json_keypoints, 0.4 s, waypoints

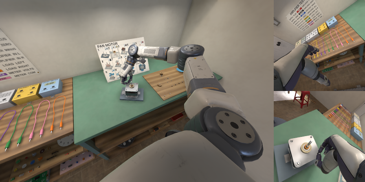R 558 -285 81, -11 -1 -99, -3 100 -1, 0, tips 18 35 106, 19 56 108, 7 44 68, -9 40 61, -21 39 55. L 380 400 304, 0 0 -100, -100 0 0, 96, tips 15 12 123, 21 -106 124, 4 -106 125, -13 -107 122, -28 -104 102. Base. Camera 114 -47 530, 55 -40 -73, -59 -81 0
{"right": {"points": [571.2, -282.9, 199.9, 557.8, -294.5, 80.8, 557.2, -274.5, 80.6], "thumb": [17.8, 34.8, 106.0], "index": [18.6, 55.5, 107.6], "middle": [6.6, 44.1, 68.4], "ring": [-9.4, 39.9, 60.7], "little": [-20.6, 39.3, 55.0]}, "left": {"points": [380.4, 400.5, 423.9, 322.5, 400.3, 303.9, 438.5, 400.3, 304.0], "thumb": [15.1, 12.0, 123.1], "index": [21.1, -105.7, 124.2], "middle": [4.0, -106.2, 125.3], "ring": [-12.5, -106.9, 121.5], "little": [-28.1, -104.4, 102.2]}, "base": [0.0, 0.0, 0.000]}

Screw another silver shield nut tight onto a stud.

{"right": {"points": [570.3, -286.5, 199.1, 550.6, -294.1, 80.6, 564.9, -280.2, 79.0], "thumb": [18.7, 42.7, 101.6], "index": [19.9, 48.3, 103.5], "middle": [6.7, 44.1, 64.2], "ring": [-9.9, 40.4, 58.0], "little": [-20.8, 40.3, 52.7]}, "left": {"points": [380.0, 400.3, 423.7, 322.0, 400.2, 303.7, 438.0, 400.3, 303.7]}, "base": [-0.1, -0.1, 0.000]}
